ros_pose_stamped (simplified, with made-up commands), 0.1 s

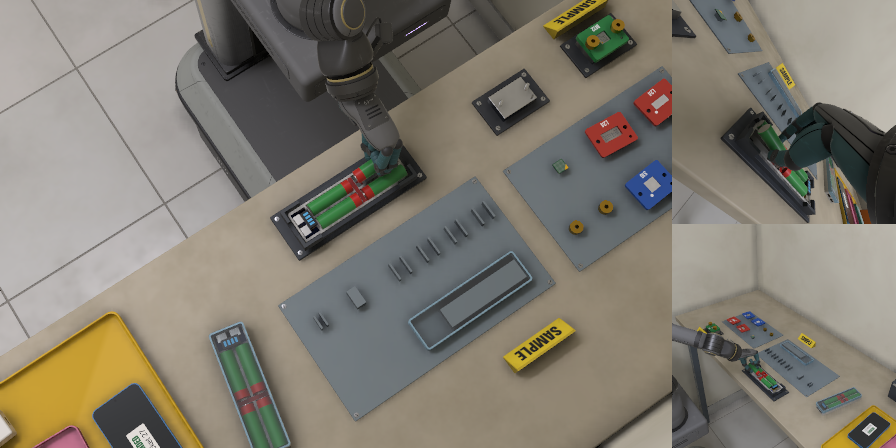R 382 -119 39, 19 -20 -96, 98 -1 20, 6, tips 13 26 105, 13 52 105, 5 37 54. Base. Camera 704 -403 1230, -23 16 -96, 56 83 0
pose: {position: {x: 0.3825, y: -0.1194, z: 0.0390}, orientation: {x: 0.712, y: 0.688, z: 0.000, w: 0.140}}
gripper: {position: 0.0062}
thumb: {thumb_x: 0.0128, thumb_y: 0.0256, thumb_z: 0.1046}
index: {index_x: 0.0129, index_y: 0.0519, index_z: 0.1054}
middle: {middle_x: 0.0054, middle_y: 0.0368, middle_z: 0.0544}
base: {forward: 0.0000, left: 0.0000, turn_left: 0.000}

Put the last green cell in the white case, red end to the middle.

pose: {position: {x: 0.3821, y: -0.1191, z: 0.0340}, orientation: {x: 0.709, y: 0.692, z: 0.002, w: 0.137}}
gripper: {position: 0.0000}
thumb: {thumb_x: 0.0136, thumb_y: 0.0332, thumb_z: 0.1027}
index: {index_x: 0.0138, index_y: 0.0450, index_z: 0.1034}
middle: {middle_x: 0.0053, middle_y: 0.0368, middle_z: 0.0542}
